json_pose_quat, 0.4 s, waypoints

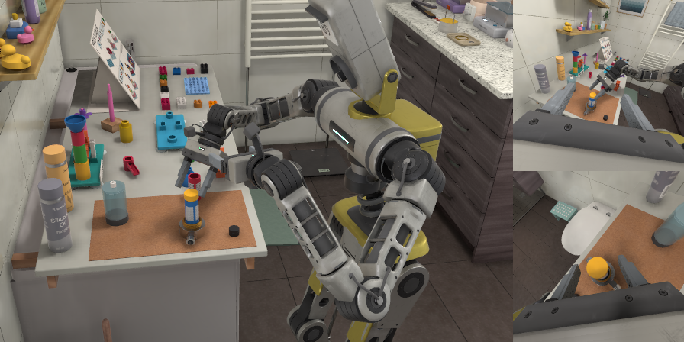R 424 -225 146, 54 35 -76, 56 -83 1, 69. L 402 38 380, 9 -97 -24, -100 -8 -5, 85. Base. Camera 809 1097 1015, -34 -79 -51, -92 39 2
{"right": {"position": [0.424, -0.225, 0.146], "rotation": [0.095, -0.896, -0.278, -0.332], "gripper": 0.069}, "left": {"position": [0.402, 0.038, 0.380], "rotation": [0.404, 0.570, -0.544, 0.465], "gripper": 0.085}, "base": [0.000, 0.000, 0.000]}

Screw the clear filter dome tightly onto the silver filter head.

{"right": {"position": [0.462, -0.263, 0.166], "rotation": [0.075, -0.839, -0.469, -0.266], "gripper": 0.073}, "left": {"position": [0.415, -0.010, 0.290], "rotation": [0.402, 0.556, -0.599, 0.414], "gripper": 0.079}}
